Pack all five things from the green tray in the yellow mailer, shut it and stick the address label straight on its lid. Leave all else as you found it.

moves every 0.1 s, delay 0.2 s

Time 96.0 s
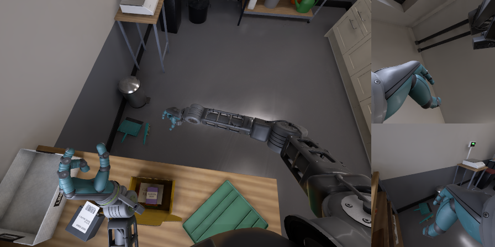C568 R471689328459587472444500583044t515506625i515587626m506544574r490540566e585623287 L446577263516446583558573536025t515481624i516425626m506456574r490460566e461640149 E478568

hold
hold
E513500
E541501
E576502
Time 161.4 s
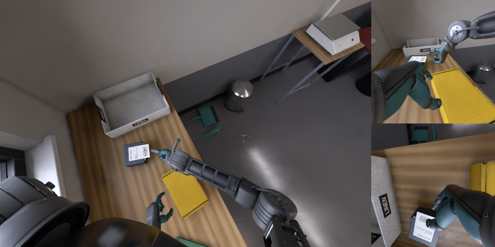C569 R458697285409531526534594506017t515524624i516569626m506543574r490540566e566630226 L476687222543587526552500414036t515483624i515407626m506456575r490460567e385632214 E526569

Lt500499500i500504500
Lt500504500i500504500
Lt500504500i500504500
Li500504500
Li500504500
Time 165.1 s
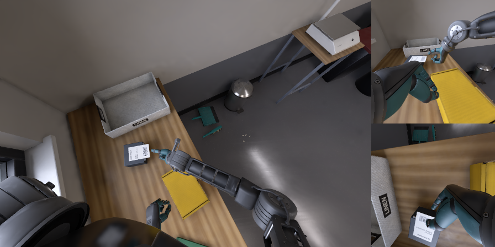C569 R458697285409531526534594506017t515524624i516569626m506543574r490540566e566630226 L476687223543587526552500414000t516464624i517449625m506456574r490460566e385632214 E526569

R488510501 Lt500494500
R484513501 Lt500493498i501506498r500500499
R481513501 Lt501489496i502511496m500500497r500500497
R481510502 Lt500495498i501506498
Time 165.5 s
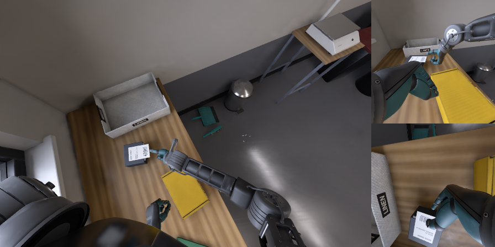C569 R453701286409531526534594506017t515524624i516569626m506543574r490540566e560632226 L476687222543587526552500414000t515460625i517448626m506456574r490460566e385632214 E526569

R484507502e481505498 Lm500500497r500500497
R488504502e485506495 Lt500496499m500500497r500500497
R492503501e490506494 Li501504499m500500497
R496501501e494504495 Lt500496498r500499498
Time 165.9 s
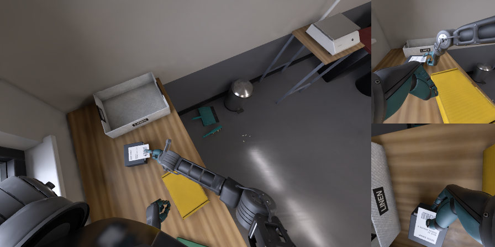C569 R447704287409531526534594506017t515524624i516569626m506543574r490540566e553633227 L476687223543587526552500414000t515460625i517449625m506456571r490460563e385632214 E526569

Re498502497
R500500500500500501500
hold
R500500500t500504500i500494500
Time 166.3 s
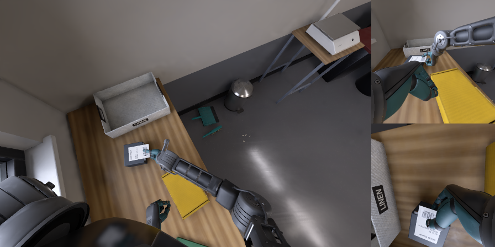C569 R443704287409531526534594506017t515524624i516569626m506543574r490540566e549634225 L475687223543587526552500414000t515461624i517449625m506456569r490459560e383632215 E526569

hold
Rt500504500i500494499
Rt500504500i500493499
Rt500504500i500494500 Li500503499
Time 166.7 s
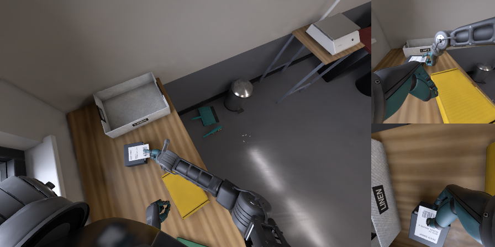C569 R443704287408531526533594506011t515528624i516564626m506543574r490540566e549634225 L475687223543587526552500414000t515461624i517450625m506456569r490459560e383632215 E526569

Rt500504500i500496500
Rt499504500i500496500
Rt500504500i501495500
Rt500504500
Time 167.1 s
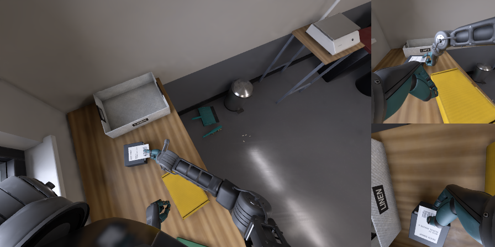C569 R443704287408531526533594506004t515532624i516558625m506543574r490540566e549634225 L475687223543587526552500414000t515461624i517450625m506456569r490459560e383632215 E526569

Rt500504500i501495500
Rt500504500i500496500 Lt501496499
Rt500504500 Lt500496499
R500499500t500504500 Li501502499
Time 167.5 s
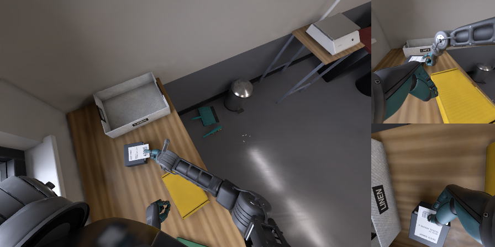C569 R443704287408531526533594506000t515537624i517553626m506543574r490540566e549634225 L475687223543587526552500414000t515461624i517450625m506456569r490459560e383632215 E526569

R500497500t500503499i501495499 Lt500496498
R500494500t501510496i502487495m500500498r500500498e500502496
R501490500t502518492i504480491m500500497r500500497
R503484501t502521491i504479490m500500497
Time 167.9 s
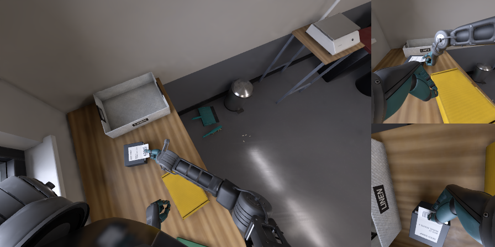C569 R443703287408531526533594506000t515539625i517552626m506543574r490540566e549634225 L475687223543587526552500414000t515461624i518449625m506456569r490459560e383632215 E526569

R504477501m500500497r500500497
R503474501m500500497r500500497
R504474501m500500497
R503477501m500500497r500500497
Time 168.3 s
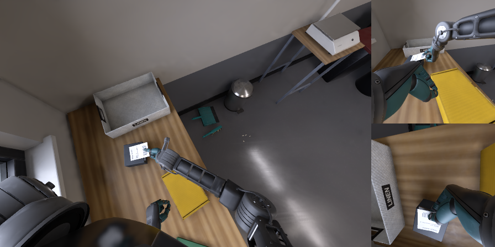C569 R446695287408531526533594506000t515540624i517549625m506544570r490540562e555634224 L476688222543587526552500414000t515461623i518449625m506456569r490459560e385632214 E526569

R503484500t503520492m500500497
R501491500m500500497r500501497 Li500503499
R500496500
Rm500500497r500501498
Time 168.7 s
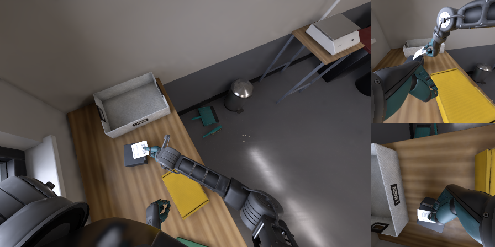C569 R447688287408531526533594506000t515540624i517549625m506544566r490540559e558633225 L476688223543587526552500414000t515461623i518449625m506456569r490459560e385632214 E526569

hold
hold
Rm500501499r500501499
hold
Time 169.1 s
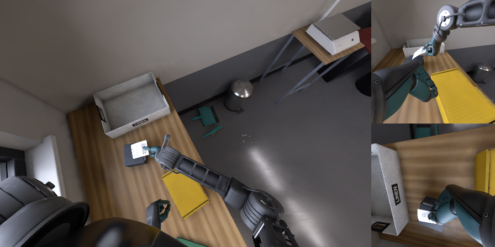C569 R447687287408531526533594506000t515540624i517549625m506544563r490541557e558633225 L476688223543587526552500414000t515461623i517449625m506456569r490459560e385632214 E526569

R500501500
hold
hold
hold
R504498496
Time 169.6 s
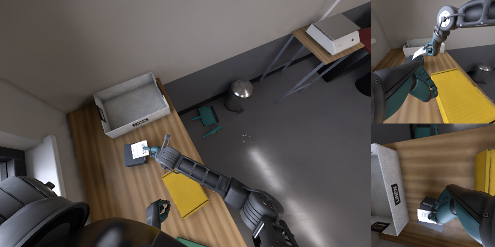C569 R447687287408531526533594506000t515540624i517549625m506545563r490542556e558633225 L476688222543587526552500414000t515461623i517449625m506456569r490459560e385632214 E526569

R509496492500499499500
R517493486499498498500
R523490481499497498500
R531488475499497498500
R535486471499496498500
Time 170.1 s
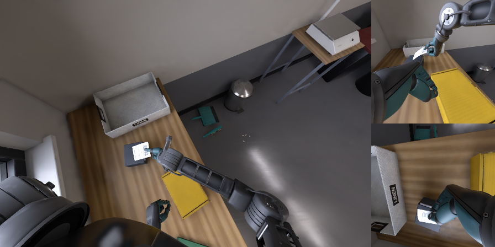C569 R452685283409532524535594506000t515540624i517549625m506545563r490542556e566632223 L476688223543587526552500414000t515461623i517449625m506456569r490459560e385632215 E526569

R537486470498496498500
R537488470498495497500
R536491469498494497500
R537495469498494497500
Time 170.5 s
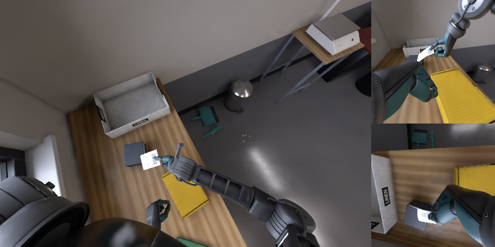C569 R465680272409536519537593506000t515540624i517549625m506545563r490542556e578630217 L476688223543587526552500414000t515461623i517449625m506456569r490459560e385632215 E526569

R537499468497494496500
R538502469497493496500
R538503470497492496500
R537503469497493496500
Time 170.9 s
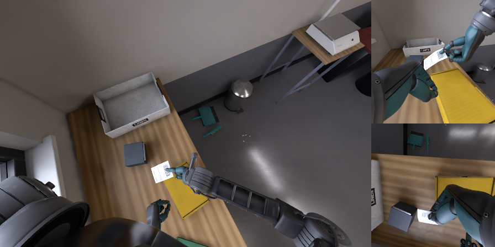C569 R483678256410542509542590507000t515540624i517549625m506545563r490542556e596621206 L476688222543587526552500414000t515461623i517449625m506456569r490459560e385632215 E526569

R533502472498494496500
R528503477498494496500
R520502484498496497500t504520491i503481491r500501500e513486490
R512501490499498499500
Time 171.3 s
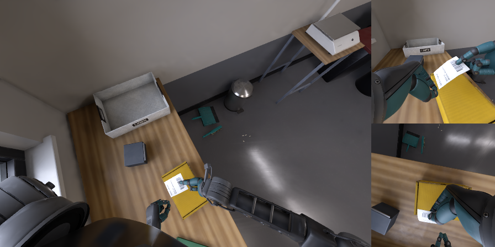C569 R498680244412547499547588508000t515540624i517549625m506545563r490542556e606614197 L476688222543587526552500414000t515461623i517449625m506456569r490459560e385632215 E526569

R506500495
R502501498499499500500
hold
hold
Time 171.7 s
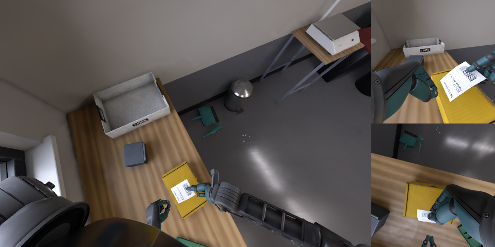C569 R503680240413548496548587508000t516540623i518550625m506545563r490543556e608611195 L476688222543587526552500414000t515461623i517449625m506456569r490459560e385632214 E526569

R500501502500500499500 L501501501
R501504504499500499500 L503502503
R501508505499500499500 L506504508
R502512504499500499500 L510507511500501500500
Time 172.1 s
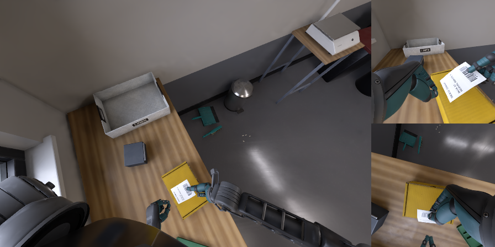C569 R503681240413549495549587508000t516540623i518550625m506545563r490543556e608611196 L477688223543587526552500414000t515461623i517449625m506456569r490459560e385632215 E526569

R502516503499500499500 L512509513e509508507
R502517501 L513509513e511509507
R502516501t504519492 L512509512
R504515502 L511509509
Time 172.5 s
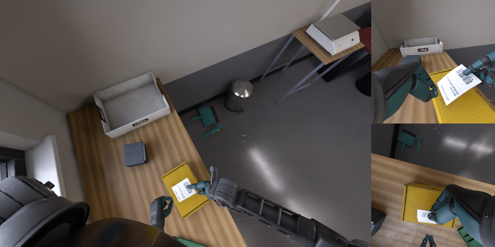C569 R504686242414550494550586506000t516540623i518550625m506545563r490543556e607613197 L480690227543587526551500414000t515461623i517449625m506456569r490459560e388634216 E526569

R505515503 L509508507
R506514503 L508507506
R505512503 L507507505
R505511503 L508506504
